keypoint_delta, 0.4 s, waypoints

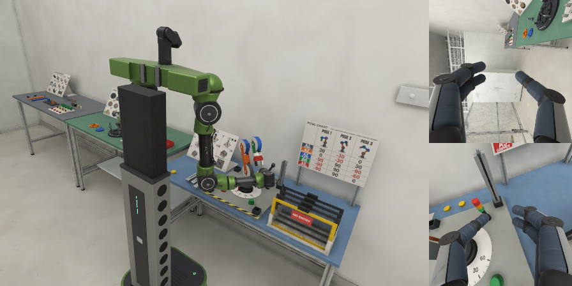R 426 863 1426, 58 50 64, 67 14 -72, 38, tips 0 -28 145, 12 27 146, -12 27 146. L -661 666 1775, -65 7 76, 5 100 -6, 49, tips 0 34 146, 12 -33 146, -12 -32 146. Base. Camera 1842, 3 41 91, 100 -6 0

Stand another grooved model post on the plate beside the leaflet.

R368507522426525509443543520t500500500i500500500m500500500 L499500500500496500501505500t500500500i500500500m500500500 B500500500
